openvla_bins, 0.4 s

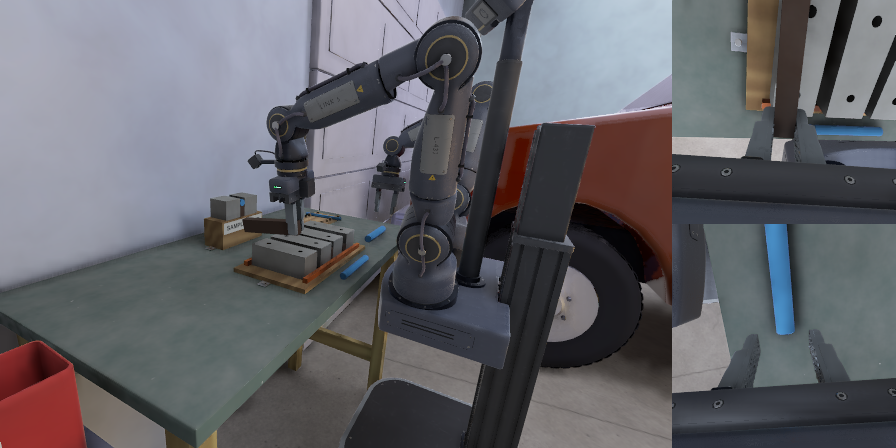R 174 -51 1198, -14 98 13, -89 -18 42, 47. L -89 7 745, 2 93 37, 42 -34 84, 17. Base. Camera 1167, 7 -96 -27

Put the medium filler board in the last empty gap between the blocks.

128 128 128 128 128 128 108 174 130 155 131 131 120 25 128 128 128
